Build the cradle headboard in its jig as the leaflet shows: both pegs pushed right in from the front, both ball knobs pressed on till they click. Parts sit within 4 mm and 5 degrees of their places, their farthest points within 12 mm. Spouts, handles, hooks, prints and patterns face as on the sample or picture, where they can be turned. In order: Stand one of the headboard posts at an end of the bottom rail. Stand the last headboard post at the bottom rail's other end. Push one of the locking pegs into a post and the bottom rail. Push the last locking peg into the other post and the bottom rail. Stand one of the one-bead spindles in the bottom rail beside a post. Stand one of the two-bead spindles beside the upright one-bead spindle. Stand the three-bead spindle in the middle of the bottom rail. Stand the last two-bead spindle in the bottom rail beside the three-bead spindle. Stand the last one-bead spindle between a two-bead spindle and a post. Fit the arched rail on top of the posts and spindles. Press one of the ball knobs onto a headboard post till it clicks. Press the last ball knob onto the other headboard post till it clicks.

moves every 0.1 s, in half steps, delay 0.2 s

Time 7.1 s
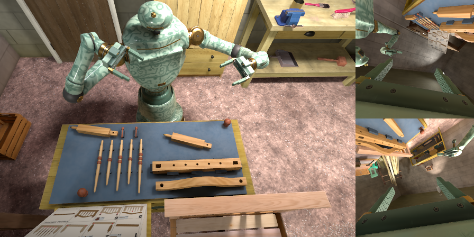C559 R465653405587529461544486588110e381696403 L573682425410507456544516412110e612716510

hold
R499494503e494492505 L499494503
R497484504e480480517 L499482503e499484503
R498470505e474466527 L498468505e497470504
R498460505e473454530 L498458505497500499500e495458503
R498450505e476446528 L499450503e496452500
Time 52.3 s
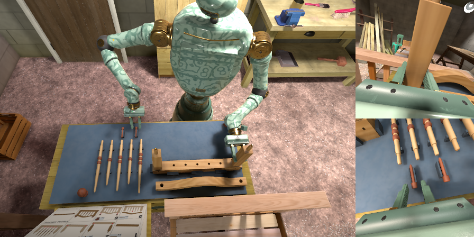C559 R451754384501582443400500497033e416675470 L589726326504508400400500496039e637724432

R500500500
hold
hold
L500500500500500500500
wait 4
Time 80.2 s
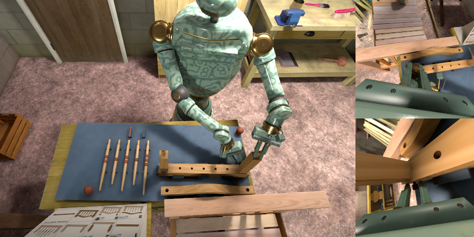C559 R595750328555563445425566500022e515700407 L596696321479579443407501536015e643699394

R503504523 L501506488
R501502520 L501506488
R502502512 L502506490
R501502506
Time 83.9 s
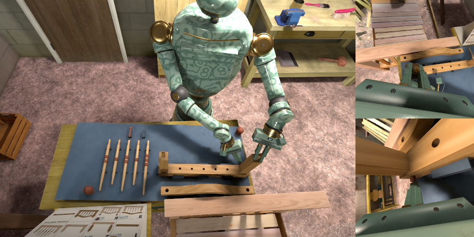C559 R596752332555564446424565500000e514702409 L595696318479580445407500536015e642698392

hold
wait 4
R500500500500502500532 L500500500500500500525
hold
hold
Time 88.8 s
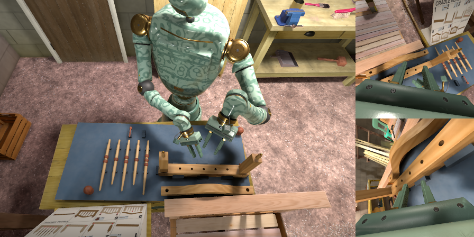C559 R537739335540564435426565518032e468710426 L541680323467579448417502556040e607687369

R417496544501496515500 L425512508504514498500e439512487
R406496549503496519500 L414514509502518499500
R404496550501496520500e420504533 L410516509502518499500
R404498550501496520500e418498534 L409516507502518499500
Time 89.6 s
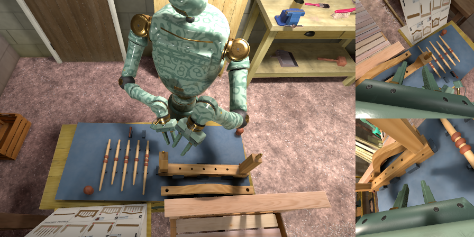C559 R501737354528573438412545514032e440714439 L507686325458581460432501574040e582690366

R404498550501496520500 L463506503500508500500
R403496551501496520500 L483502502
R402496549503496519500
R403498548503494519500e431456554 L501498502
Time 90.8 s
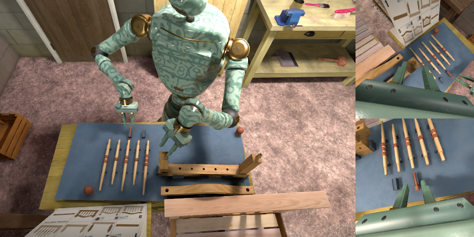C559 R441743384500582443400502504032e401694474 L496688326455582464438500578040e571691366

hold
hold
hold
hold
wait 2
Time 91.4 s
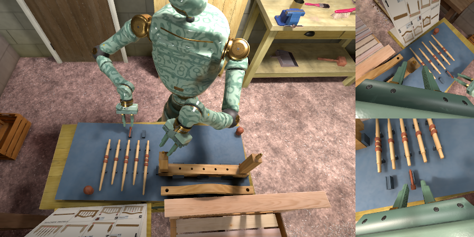C559 R441746384497582443400499503032e402695475 L496688326455582464438500578040e571691366

R504504503 L496508497
R506510503 L494518492
R509518504502500499500 L489530488
R509524504 L485534485
R506528503 L489526488
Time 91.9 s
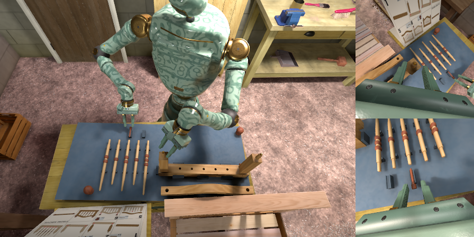C559 R442748385497582443400499503032e403696475 L495691324455582464438500578040e571692367

R502528504 L494516492
R501520502 L496508497
R500512500
R500506500
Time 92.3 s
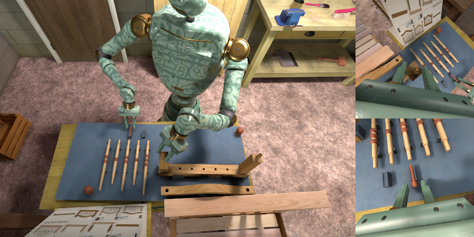C559 R442754385497583444400499503032e404698476 L493696322455582464438500578040e569694369

hold
hold
hold
R501498502500500500468 L500498500500500500460
hold
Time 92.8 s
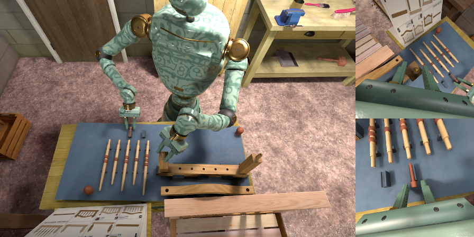C559 R442756385497583444400499503032e405699476 L493696322455582464438500578040e569694369

hold
R500500500 L501500502
R500492500
R502478499
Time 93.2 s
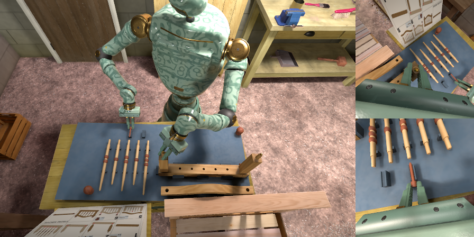C559 R443755385497583444400499503013e405699476 L493696322455582464438500578015e569694369

R515464490
R539456475
R563460460
R578470450e543536423
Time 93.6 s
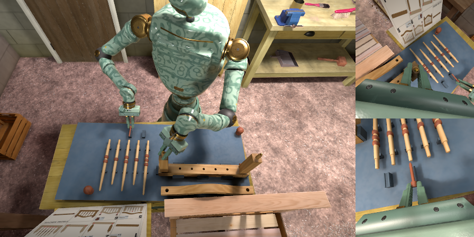C559 R445750383497583444400499503013e406700472 L493696322455581464438500578015e569694369

R582482446e554536418
R586488444e564534419
R588492445e570530423
R586494444e573522428
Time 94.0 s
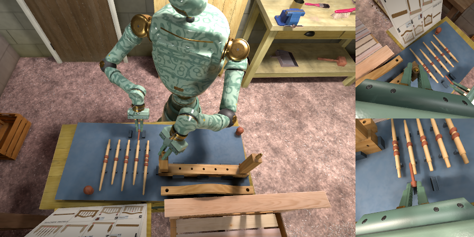C559 R460745374497583444400499503013e414706459 L493696322455581464438500578015e569694369

R585498442497500499500e575516432 L500502500
R585504442e577508435 L500508500
R578512441 L500514500
R566524441 L500520500
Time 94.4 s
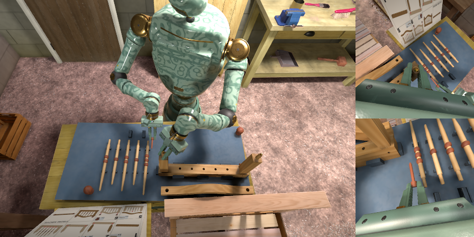C559 R481744359497583444400499503013e435711439 L493696322455582464438500578015e569694369

R544532450 L500526500
R520532465 L499532498
R503524480 L499534498
hold
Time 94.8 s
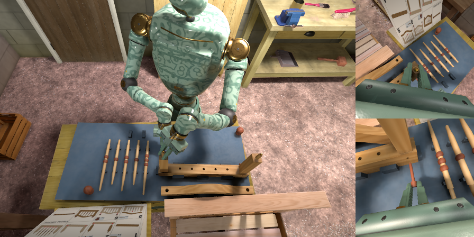C559 R494749349497583444400499503013e445711432 L493696322454581464438500578015e569695369

hold
hold
R498502496
hold
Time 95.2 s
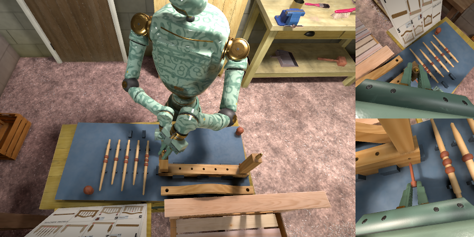C559 R494752347498582443400499503013e446711431 L493696322454581463438501578015e569695369

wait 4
R499502494
hold
R500502496
R500502496
hold
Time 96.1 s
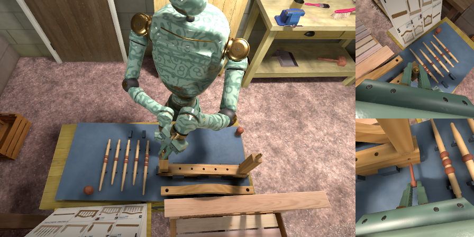C559 R494752347498582443400499503013e446711431 L493696322454581463438501578015e569695369

hold
R501502493502500499500
R500502491
R501502488503500501500
R499502485
R500502478
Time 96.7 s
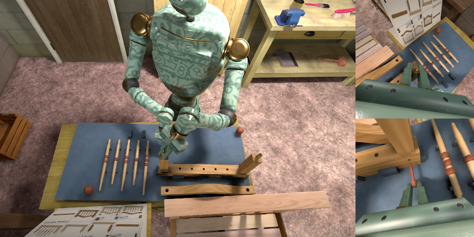C559 R494752346498583444400500503013e447710430 L493696322454581463438501578015e569695369

R499500473
R499500471
R499502469
R498502474
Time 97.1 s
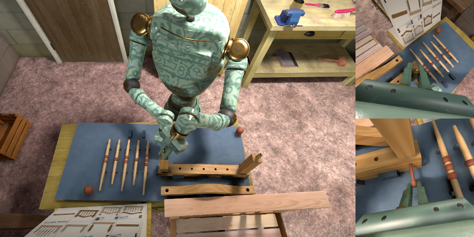C559 R494752342497583444400499504013e449709427 L493696322454581463438501578015e569695369

R499502485
hold
hold
R500502482
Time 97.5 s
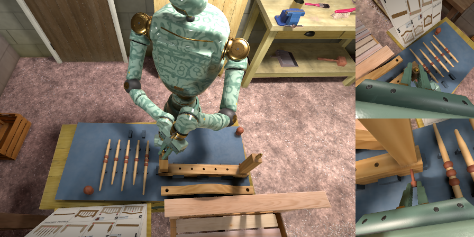C559 R494752339497583444400499504013e450707425 L493696322454581463438501578015e569695369

R499502473
R499502469 L500532496
R499502469
R499502469
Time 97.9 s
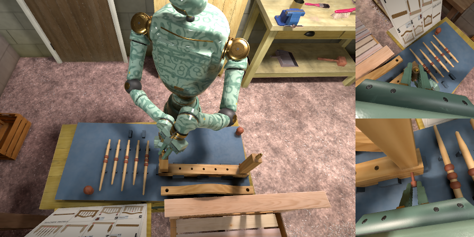C559 R494752336497583445400499504013e451706424 L493696322454581463438501578015e569695369

R499504469
R499502469
R499502471 L498530496
R498502483e498490492 L498520496
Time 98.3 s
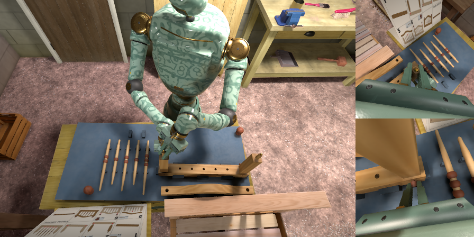C559 R494752331498583444400499504013e454704421 L493696322454581463438501578015e569695369

R500502491 L498508496
L498504496
R501502493
hold
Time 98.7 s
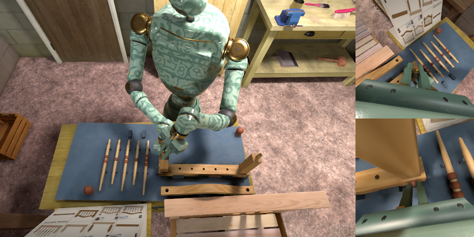C559 R494752331498584445400499503013e454703420 L493696322454581463438500578015e569695369

hold
R499500498500500500500
hold
hold
hold
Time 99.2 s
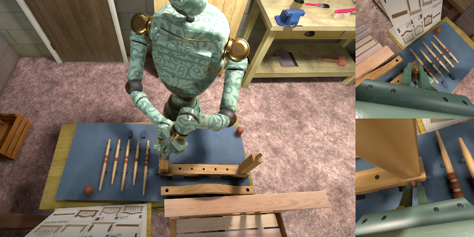C559 R494752331498584445400499503013e454703420 L493696322454581464438500578015e569694369

R500500500
hold
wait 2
R500500500500500500519 L500504500502500499540
L500504500502500499540
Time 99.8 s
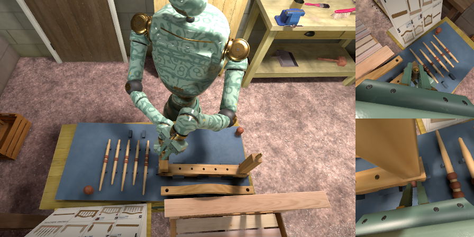C559 R494752331498584445400499503013e453703420 L493696322454581464438500578015e569694369

L500502500500500500527
hold
hold
L505492506500504500500
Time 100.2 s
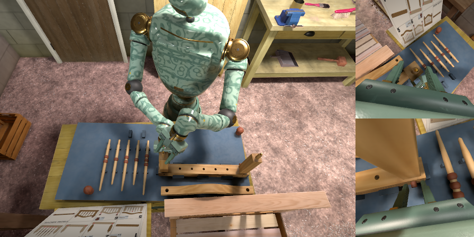C559 R493752331498584445400499503032e453703420 L493697322454581464438500579057e569695369

L513480511501506497500
R500496504 L527476508503512496500
R501492511497500499500 L546480501502518495500
R500484522 L565496486502524495500
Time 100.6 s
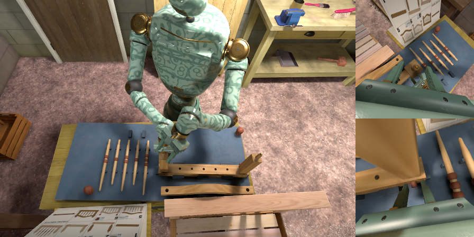C559 R493751331498584445400499503032e453703420 L496693323454582467442500582057e572693367

R501474536 L578518473503526494500
R501472536 L580536463503526494500e547510507
R500480530 L579544456502524495500e537512510
R500488518 L576546456501522493500e533508507
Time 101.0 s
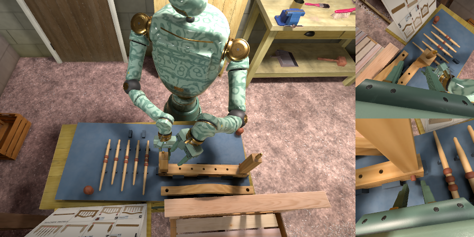C559 R494747336498583444400500503032e450705423 L510695319453585476456501590057e581692366

L576548456501520493500e527504504
L575552454502520495500
L572554456502522495500
L570556457501522493500
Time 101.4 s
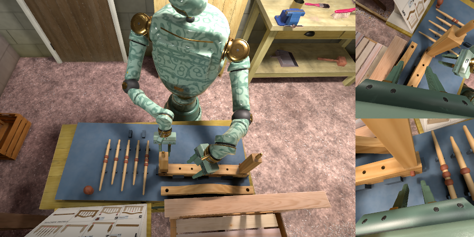C559 R494745339498583444400500503032e448706425 L529707307453587487474501597057e589694368

L566560458501522493500
L556564464501522493500
L542568473501520493500
L526562484500516496500
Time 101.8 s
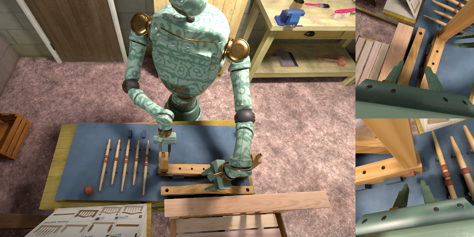C559 R494745339498583444400500503032e448706425 L542719299455589495490500599057e590692367

L511548494500510496500
L503528501498506496500
hold
hold
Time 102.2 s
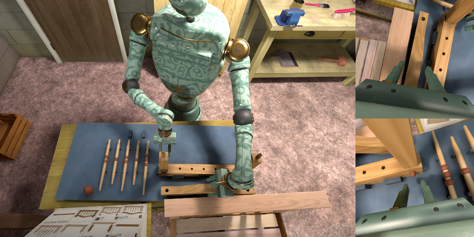C559 R494745339498583444400500503032e448706425 L547731296457590501501499600057e588690366

hold
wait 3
R500498504
R501498506
hold
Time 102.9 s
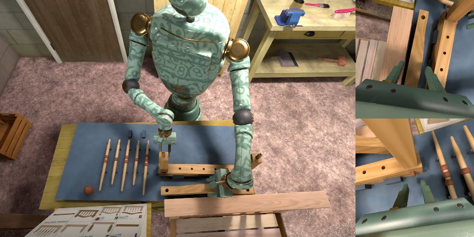C559 R494745339498583444400500503032e448706425 L547732296458591500501500600057e588690366

hold
hold
L500508500
L500518500
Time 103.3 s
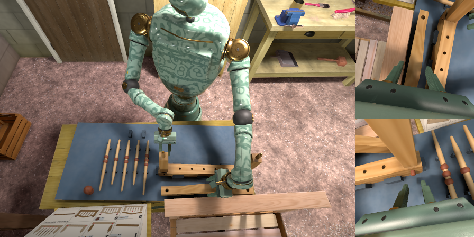C559 R494745340498583444400500503032e448706425 L547732296458591500501500600057e588690366

L499530503
L499538503
L499538503
L499536503
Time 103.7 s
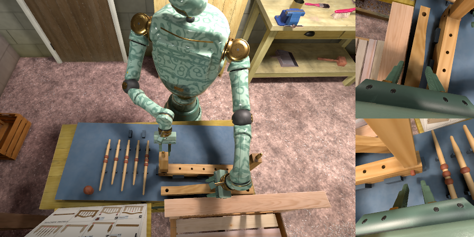C559 R494745340498583444400500503032e448706425 L547738296458591500501500600057e587692367

L499526503
L500516500
hold
hold
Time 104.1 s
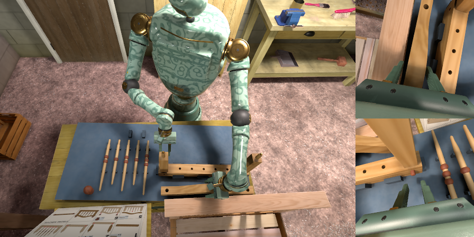C559 R494745340498583444400500503032e448706425 L547744297458591500501500600057e586693367

hold
hold
L501500502500498500460
L501500502500498500460
L500498500500500500461
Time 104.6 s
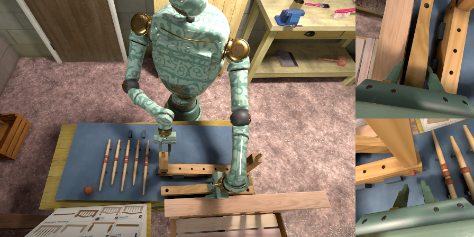C559 R494745340498583444400500503032e448706425 L547744297458591500501500600057e585693367

hold
R501498506 L499490503
R501498515 L500476504
R500500522 L501450506
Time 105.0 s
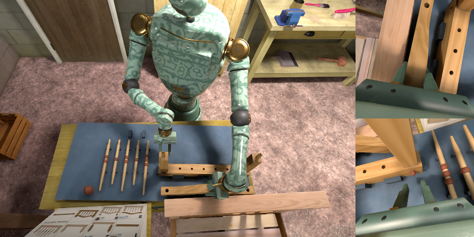C559 R494745340498583444400500503032e448706425 L547745297458591500501500600037e585693367

R501500524 L500424509
R500498518 L500408509
L501402506
L501398502
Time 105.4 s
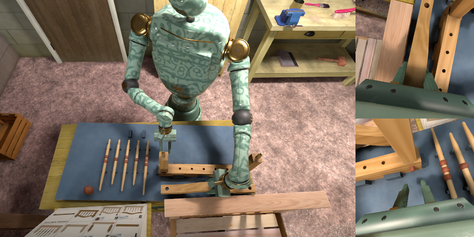C559 R494745344498583444400499503032e447709428 L547732298458591500500500600037e589692367

L500398500
L501398497e498456479
L501398497
L499396498
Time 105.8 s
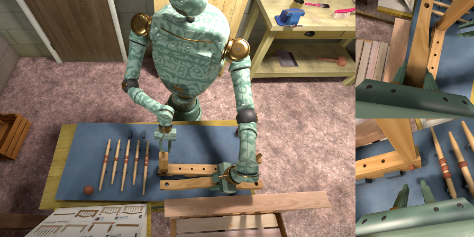C559 R494745345498583444400499503032e447709428 L547714298458591500501500600037e591686364

R499498503 L499396498
L501396497
L501398497e505422484
L500402500e505420488
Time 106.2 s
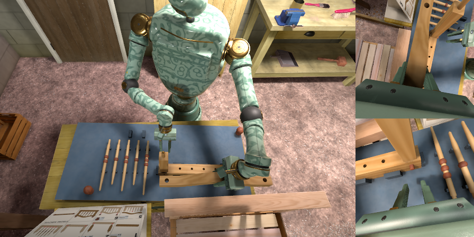C559 R494745345498583444400500503032e447709428 L547689297458591500501500600037e590669358

L502410499e501424493
L502424499e496436497
L500446500
L498466501
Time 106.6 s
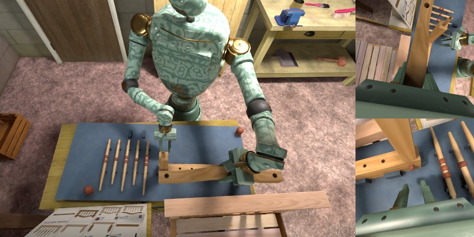C559 R494745345498583444400500503032e447709428 L547671297458591501501500600037e591656356

hold
hold
hold
hold
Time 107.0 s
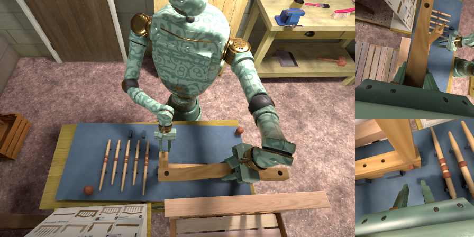C559 R494745345498583444400500503032e447709428 L547663297458591500501500600037e590649356

B500500504
B500500515
B500500530
B499501545
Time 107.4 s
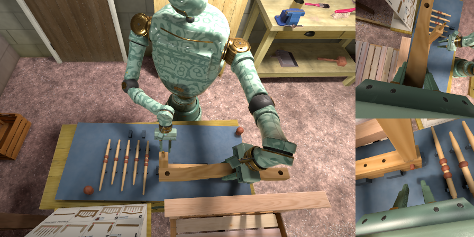C559 R495745345498583444400500502032e447709428 L548663297458591500500500600037e590650356

B499501557
B499500565
L501496502 B498500568
B498501567
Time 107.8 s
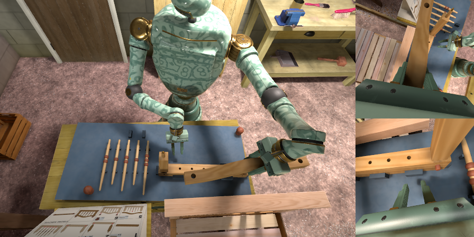C559 R518745341508583445401500485032e456709414 L579664303458591493482500598037e610650370

B499501563
B499500555
B499500544
B500500530
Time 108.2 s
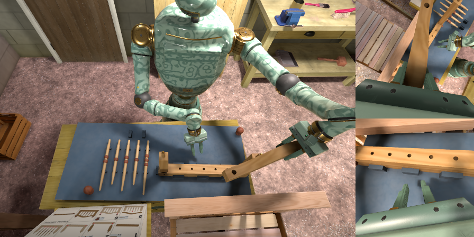C559 R541745342518583447405499468032e465709404 L608663315460591485465500594037e624650384

B500500514
hold
hold
hold
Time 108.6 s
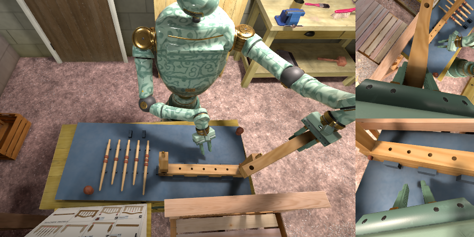C559 R550745343521583449408499461032e472709398 L619663322461591482458500591037e632650393

hold
R483498502503502501500
R458496502508504503500
R429492503515508503500
